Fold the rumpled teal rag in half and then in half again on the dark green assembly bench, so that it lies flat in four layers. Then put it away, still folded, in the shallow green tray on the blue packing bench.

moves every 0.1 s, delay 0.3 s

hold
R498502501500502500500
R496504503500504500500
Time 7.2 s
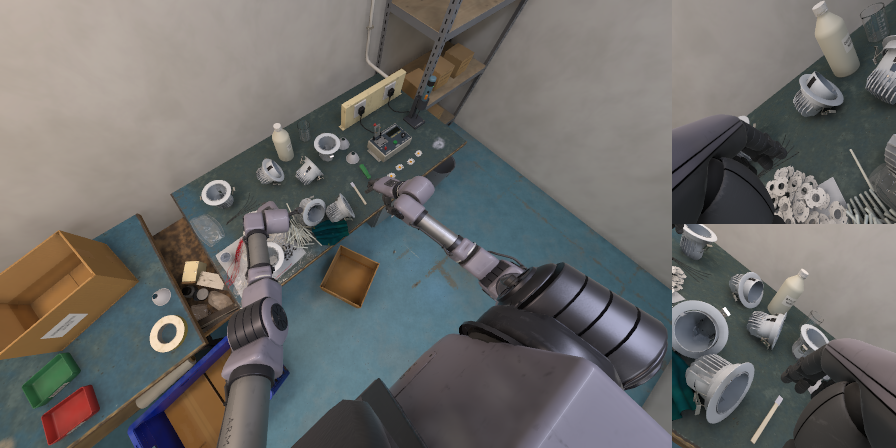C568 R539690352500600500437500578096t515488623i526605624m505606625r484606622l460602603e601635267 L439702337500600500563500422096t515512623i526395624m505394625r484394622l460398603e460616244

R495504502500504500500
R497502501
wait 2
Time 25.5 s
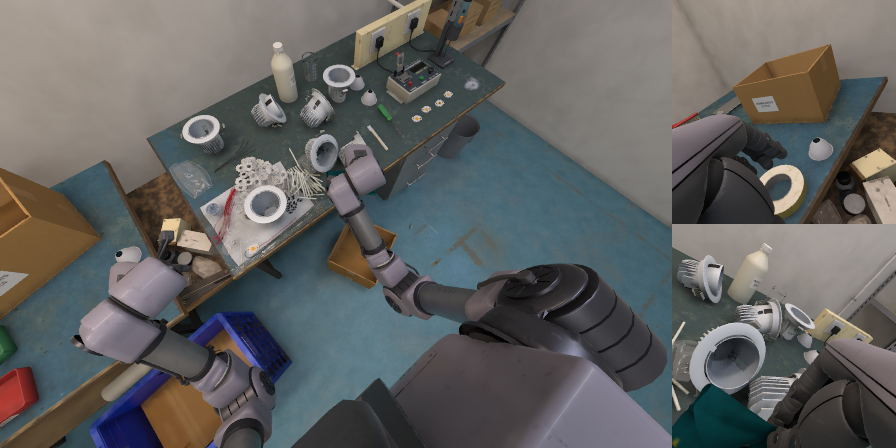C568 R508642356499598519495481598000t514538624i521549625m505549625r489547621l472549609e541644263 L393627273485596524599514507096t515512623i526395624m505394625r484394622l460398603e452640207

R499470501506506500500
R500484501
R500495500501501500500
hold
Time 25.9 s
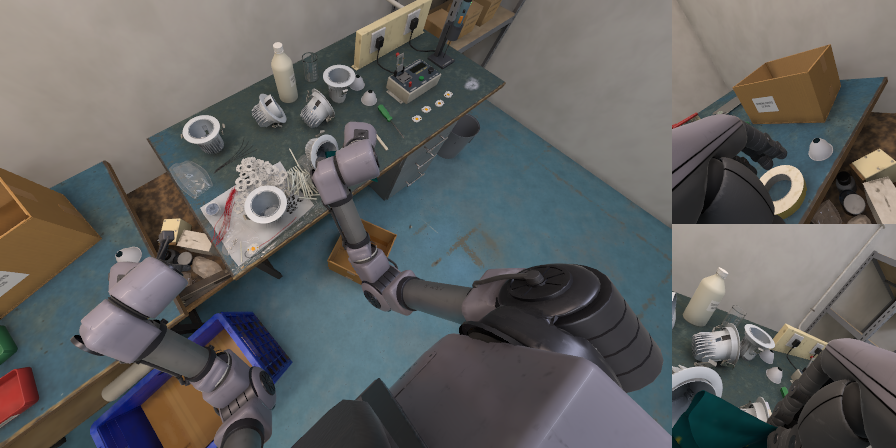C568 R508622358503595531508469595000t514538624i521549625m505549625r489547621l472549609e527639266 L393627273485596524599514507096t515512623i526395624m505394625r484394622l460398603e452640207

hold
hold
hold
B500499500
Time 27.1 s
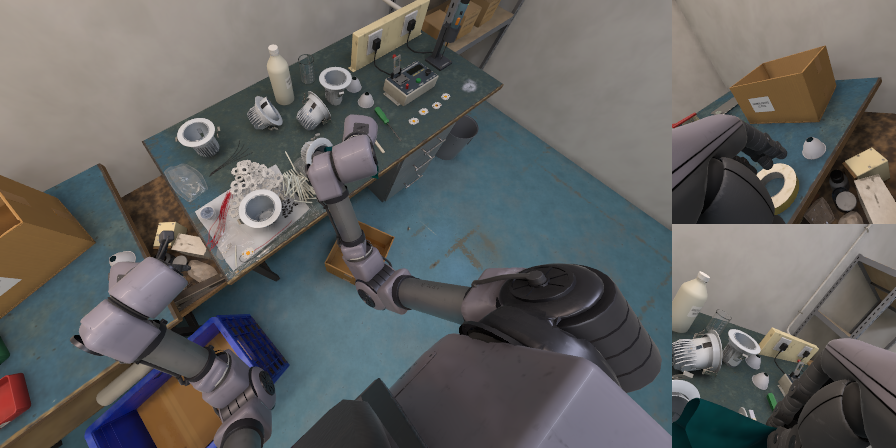C568 R508618358503594534511466593000t514538624i521549625m505549625r489547621l472549609e524638266 L393627273485596524599514507096t515512623i526395624m505394625r484394622l460398603e452640207

B505447500
B506442500
B507438500
B507435500
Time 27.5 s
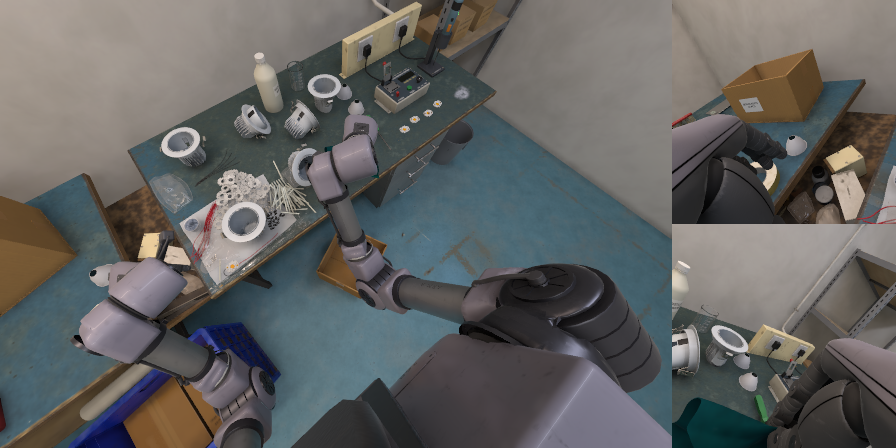C568 R508618358503594534511466593000t514538624i521549625m505549625r489547621l472549609e525638266 L393627273485596524599514507096t515512623i526395624m505394625r484394622l460398603e452640207

B507433500
B507430500
B508427500
B508426500
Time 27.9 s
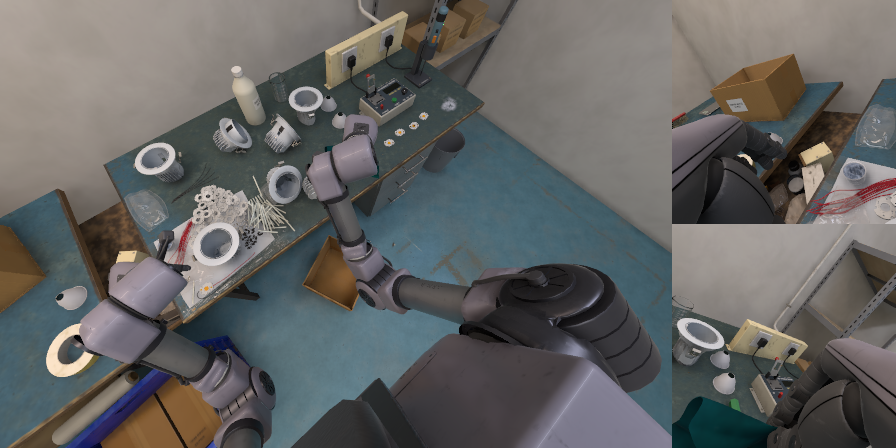C568 R508618358503594534511466593000t514538624i521549625m505549625r489547621l472549609e524638266 L393627273485596524599514507096t515512623i526395624m505394625r484394622l460398603e452640207

B508426500
B508425500
B508425500
B508426500
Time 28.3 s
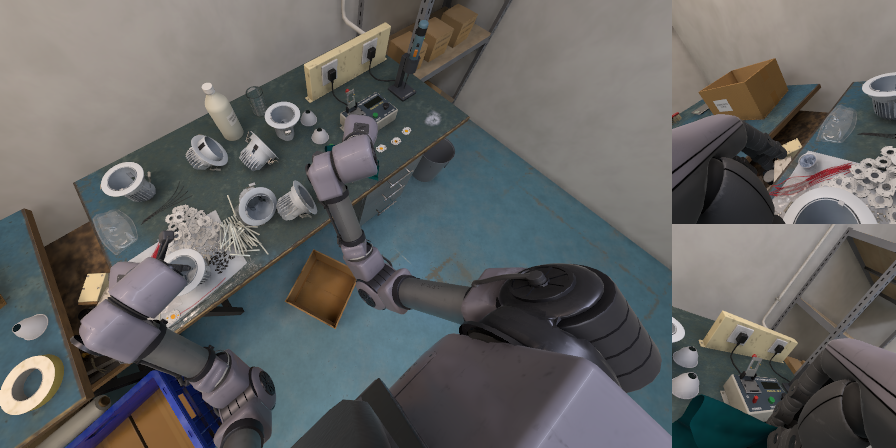C568 R508618358504594534511466593000t514538624i521549625m505549625r489547621l472549609e524638266 L393627273485596524599514507096t515512623i526395624m505394625r484394622l460398603e452640207

B508427500
B507430500
B507434500
B507437500
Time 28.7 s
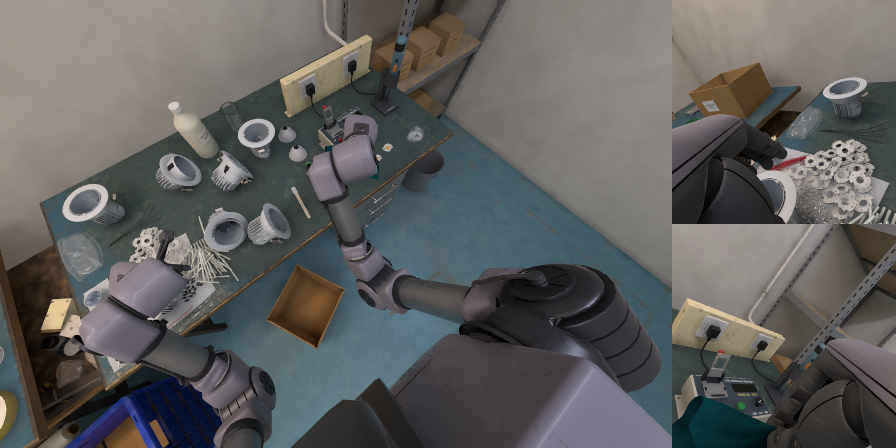C568 R508618358503594534511466593000t514538624i521549625m505549625r489547621l472549609e524638266 L393627273485596524599514507096t515512623i526395624m505394625r484394622l460398603e452640207

B506440500
B506444500
B506447500
B505453500
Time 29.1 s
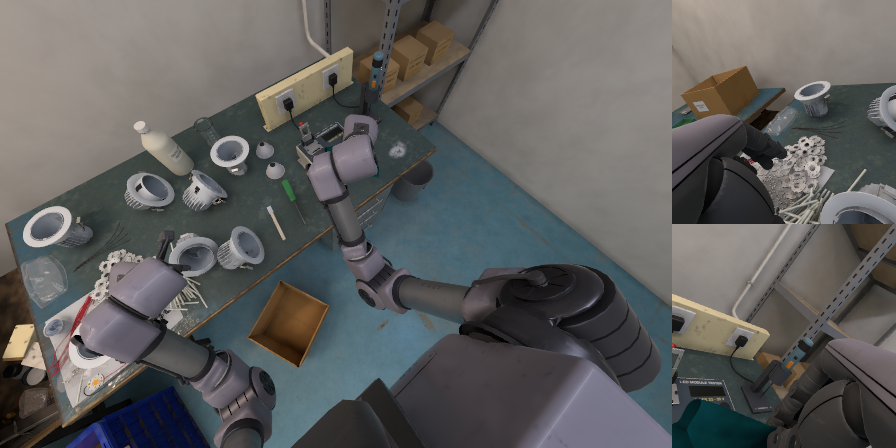C568 R508618358503594534511466593000t514538624i521549625m505549625r489547621l472549609e524638266 L393627273485596524599514507096t515512623i526395624m505394625r484394622l460398603e452640207

B504459500
B504464500
B503469500
B503475500
